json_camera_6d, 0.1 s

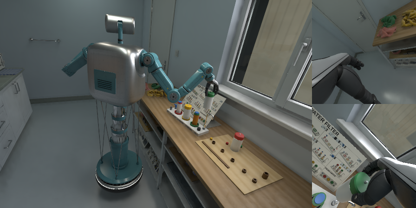R 404 -74 1199, -8 90 43, 91 -11 41, 52, tips 15 12 124, 24 79 125, 7 79 125. L -618 -364 1707, -8 90 43, -38 37 -85, 96, tips 15 12 123, 21 -106 124, 4 -106 125. Base. Camera 741, 8 -90 -43
{"right": {"position": [0.404, -0.074, 1.199], "rotation": [-0.413, -0.423, 0.806, 0.907, -0.109, 0.407], "gripper": 0.052, "thumb": [0.015, 0.012, 0.124], "index": [0.024, 0.079, 0.125], "middle": [0.007, 0.079, 0.125]}, "left": {"position": [-0.618, -0.364, 1.707], "rotation": [0.923, 0.233, -0.306, -0.376, 0.371, -0.849], "gripper": 0.096, "thumb": [0.015, 0.012, 0.123], "index": [0.021, -0.106, 0.124], "middle": [0.004, -0.106, 0.125]}, "base": [0.000, 0.000, 0.000]}

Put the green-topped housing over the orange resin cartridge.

{"right": {"position": [0.395, -0.071, 1.205], "rotation": [-0.546, -0.409, 0.732, 0.833, -0.170, 0.526], "gripper": 0.038, "thumb": [0.016, 0.035, 0.121], "index": [0.023, 0.068, 0.124], "middle": [0.006, 0.067, 0.122]}, "left": {"position": [-0.619, -0.364, 1.707], "rotation": [0.923, 0.233, -0.307, -0.376, 0.371, -0.849], "gripper": 0.096, "thumb": [0.015, 0.012, 0.123], "index": [0.021, -0.106, 0.124], "middle": [0.004, -0.106, 0.125]}, "base": [0.000, 0.000, 0.000]}
